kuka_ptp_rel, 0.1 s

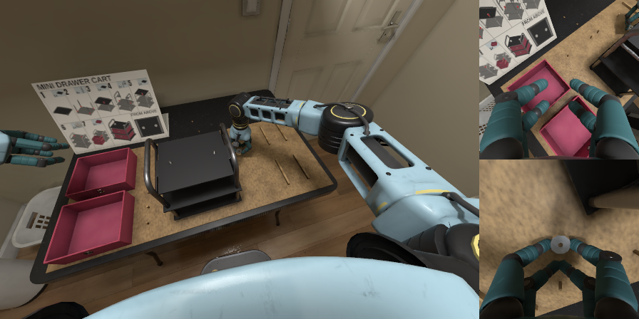R joints 80 17 -99 61 87 -75 -22, 567 -104 50, 0 0 -100, 40 92 0, 21, tips 19 -17 131, 19 20 131, -19 5 130, -19 -5 130. L joints 122 97 -108 108 104 -71 66, 469 409 277, 47 -33 -82, -58 -82 0, 30, tips 19 22 131, 19 -24 131, -19 -23 131, -19 22 131. Torso joints 652. Base. Camera 125 -12 601, 56 -11 -82, -19 -98 0

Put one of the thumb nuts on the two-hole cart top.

R: PTP_REL {A1 2.26, A2 0.92, A3 0.85, A4 2.00, A5 0.97, A6 -2.20, A7 0.28}
R: GRIP(6.3)
L: GRIP(29.7)
